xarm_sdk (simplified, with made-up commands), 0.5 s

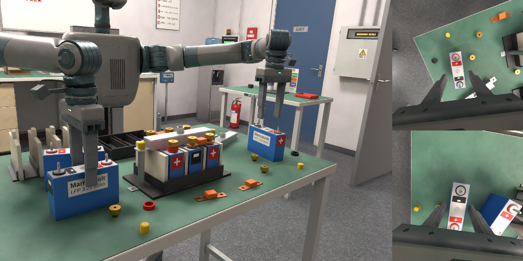R 750 -192 84, 0 0 -100, -98 -22 0, 68. L 601 470 155, 0 0 -100, 3 -100 0, 68. Base. Camera 1440 -287 378, -85 46 -26, 47 88 5
right.set_servo_cartesian([749.7, -192.0, 84.3, -179.8, -0.2, -77.2])
right.set_gripper_position(451)
left.set_servo_cartesian([600.8, 470.0, 155.2, 179.9, 0.2, 1.7])
left.set_gripper_position(451)
base.move(0.0, 0.0, 0.0)

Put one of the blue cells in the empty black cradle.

right.set_servo_cartesian([749.1, -192.1, 82.4, -179.7, -0.2, -77.2])
right.set_gripper_position(185)
left.set_servo_cartesian([600.9, 470.0, 155.2, 179.8, 0.1, 1.8])
